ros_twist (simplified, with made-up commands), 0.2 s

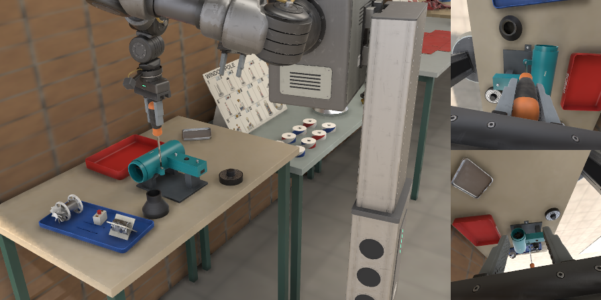R 471 -311 259, -1 53 -85, -100 0 0, 54. L 510 97 240, -1 1 -100, 94 -35 -1, 29. Base. Camera -284 1199 791, 42 -80 -44, -90 -44 -4

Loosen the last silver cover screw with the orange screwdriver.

right_twist: {linear: {x: 0.000, y: 0.000, z: 0.000}, angular: {x: 0.00, y: 0.00, z: 0.00}}
right_gripper: {position: 0.054}
left_twist: {linear: {x: 0.004, y: -0.003, z: -0.001}, angular: {x: 0.03, y: -0.01, z: -2.22}}
left_gripper: {position: 0.000}
cmd_vel: {linear: {x: 0.000, y: 0.000}, angular: {z: 0.00}}
